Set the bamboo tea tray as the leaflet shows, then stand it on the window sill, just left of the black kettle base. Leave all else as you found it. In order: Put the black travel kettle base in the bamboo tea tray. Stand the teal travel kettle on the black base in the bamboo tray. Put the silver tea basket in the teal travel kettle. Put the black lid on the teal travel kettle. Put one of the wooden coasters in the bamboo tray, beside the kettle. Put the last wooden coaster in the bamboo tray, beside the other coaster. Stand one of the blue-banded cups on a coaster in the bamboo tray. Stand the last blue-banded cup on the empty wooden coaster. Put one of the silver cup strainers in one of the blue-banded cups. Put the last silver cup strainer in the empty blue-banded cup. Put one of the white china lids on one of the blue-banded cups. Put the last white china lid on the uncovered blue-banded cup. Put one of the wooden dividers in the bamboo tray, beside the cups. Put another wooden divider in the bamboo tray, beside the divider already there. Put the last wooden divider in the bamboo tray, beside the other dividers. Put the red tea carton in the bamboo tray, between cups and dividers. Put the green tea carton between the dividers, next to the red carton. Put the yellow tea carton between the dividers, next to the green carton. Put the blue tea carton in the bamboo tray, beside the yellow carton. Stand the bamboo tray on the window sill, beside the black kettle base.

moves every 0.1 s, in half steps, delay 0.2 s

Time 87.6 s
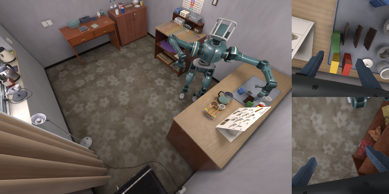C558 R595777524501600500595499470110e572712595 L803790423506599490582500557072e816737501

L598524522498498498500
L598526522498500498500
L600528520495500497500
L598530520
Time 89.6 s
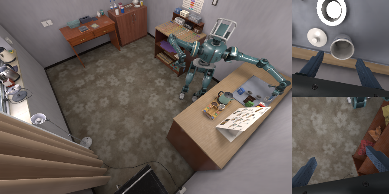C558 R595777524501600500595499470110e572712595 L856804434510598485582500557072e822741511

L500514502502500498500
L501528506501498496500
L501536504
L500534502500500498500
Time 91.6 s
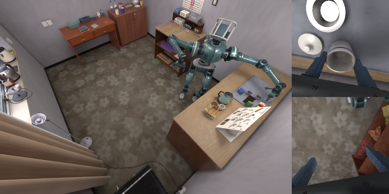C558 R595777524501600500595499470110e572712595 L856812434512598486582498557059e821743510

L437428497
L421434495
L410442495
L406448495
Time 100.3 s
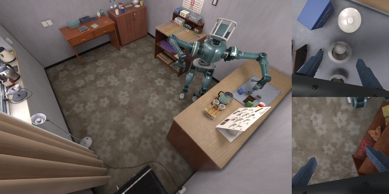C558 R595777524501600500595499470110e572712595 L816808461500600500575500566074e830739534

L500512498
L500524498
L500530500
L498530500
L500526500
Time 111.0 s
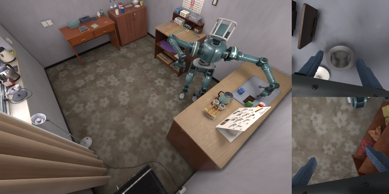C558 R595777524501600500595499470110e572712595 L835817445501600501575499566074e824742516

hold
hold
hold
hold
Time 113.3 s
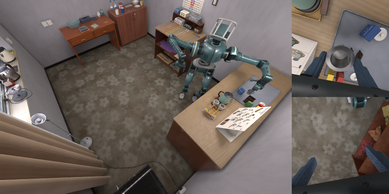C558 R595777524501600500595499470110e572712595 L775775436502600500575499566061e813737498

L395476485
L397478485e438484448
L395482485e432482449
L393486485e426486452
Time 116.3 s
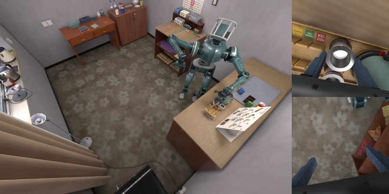C558 R595777524501600500595499470110e572712595 L700809425500600501576499566061e759750471

L500502500500500500510
L500502500500500500507
hold
hold
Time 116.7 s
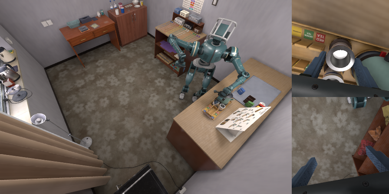C558 R595777524501600500595499470110e572712595 L700809425501600501576499566068e758750471

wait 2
L500468500
L500432500500500500463
L502406502e503452495
L509400505e510444497
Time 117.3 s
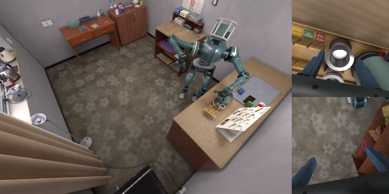C558 R595777524501600500595499470110e572712595 L700805425501600501575499566068e759747470

L530402514e531454502
L552414527e556466508
L574436538e581478516
L587460544e595490525
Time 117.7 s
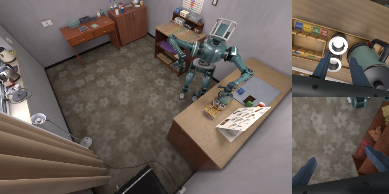C558 R595777524501600500595499470110e572713595 L704783427500600500575499566033e766737471

L596478547e598498532
L598494548e601504542
L598504548
L600510548500500500500
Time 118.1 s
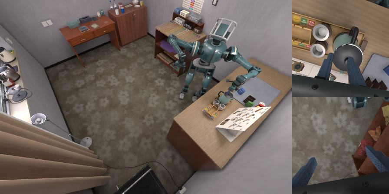C558 R595777524501600500595499470110e572712595 L723776437500600500575500566031e787736478

L598520548
L598520548
L596524549
L596528547
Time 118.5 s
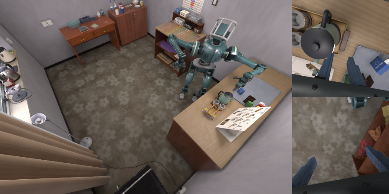C558 R595777524501600500595499470110e572712595 L744778448500600500575500566031e807738492

L594530547
L594532547
L591534545
L591536545e540500597
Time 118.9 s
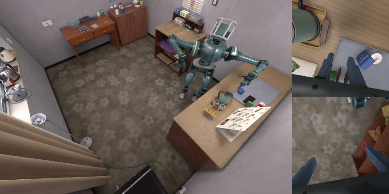C558 R595777524501600500595499470110e572712595 L765784458500600500575500566031e822739511

L591538545e534498598
L591540543e526496593
L589544542e519492590
L585550542500498500500e512490585
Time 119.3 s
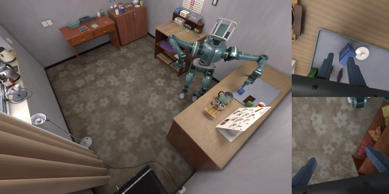C558 R595777524501600500595499470110e572713595 L786792469500600500576500566031e829738532

L568556535e505490560
L548560523e501492532
L524556511e502498514
L508544503
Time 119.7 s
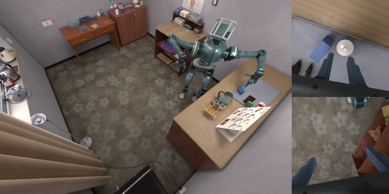C558 R595777524501600500595499470110e572713595 L802803477500600500575500566031e831736546

L500524500
L498508500
hold
hold
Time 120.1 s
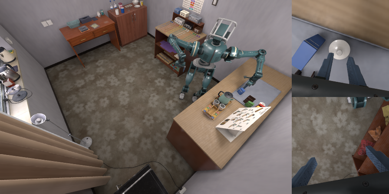C558 R595777524501600500595499470110e572712595 L804811478500600500575500566031e831736545

L498512498498502500500
L497526496498502498500
L498532498
L500532500
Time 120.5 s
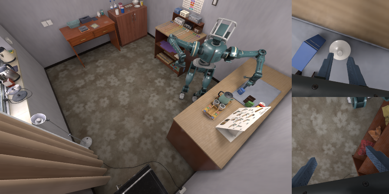C558 R595777524501600500595499470110e572712595 L804813478500600500576500565031e831736544

L500526500
L500518500
L500510500
hold
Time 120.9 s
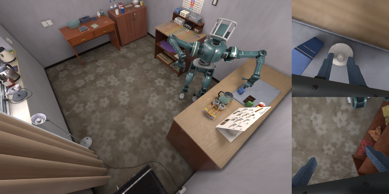C558 R595777524501600500595499470110e572712595 L804819477501600499576500565031e830736542

hold
L500500500500500500479
hold
hold
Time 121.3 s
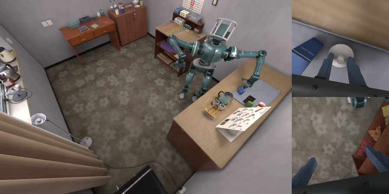C558 R595777524501600500595499470110e572712595 L804820477501600499576500565029e830737541

hold
hold
hold
L500474500
L500446500
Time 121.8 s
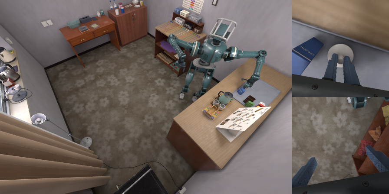C558 R595777524501600500595499470110e572712595 L804820477501600499576500565015e830737541

L496420499
L487406492e502508512
L473404482
L459410470
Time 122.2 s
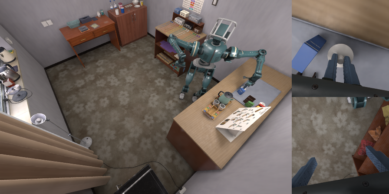C558 R595777524501600500595499470110e572712595 L803807477501600499576500565015e831737545

L446422461
L437432455
L430440450
L424446446
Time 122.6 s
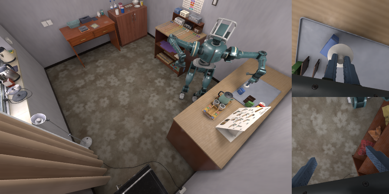C558 R595777524501600500595499470110e572712595 L793788470501600499576500566015e829738533

L421454443
L421462443
L419468441
L417474441
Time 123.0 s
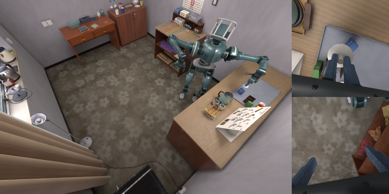C558 R595777524501600500595499470110e572712595 L776777458501600500575500566015e822739511

L414480440e435492416
L416484439e433486425
L414488438
L414494438
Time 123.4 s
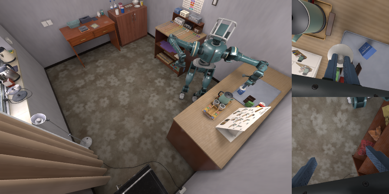C558 R595777524501600500595499470110e572712595 L758772444501600500575499566015e808737492

L414500438498500498500
L414506438
L414514438
L416522439
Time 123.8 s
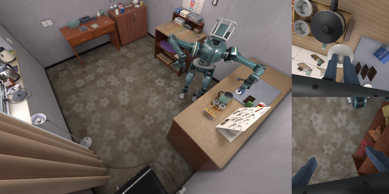C558 R595777524501600500595499470110e572712595 L739771431502600500575499566015e789736478

L419534441
L423546444
L434562451
L448578459
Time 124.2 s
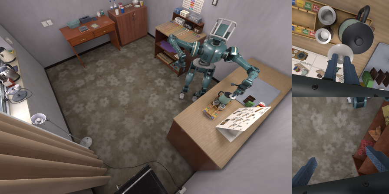C558 R595777524501600500595499470110e572712595 L721776418502600500575499566015e767737471

L470582474e459528496
L488580488e486528500
L499564494
L502544498
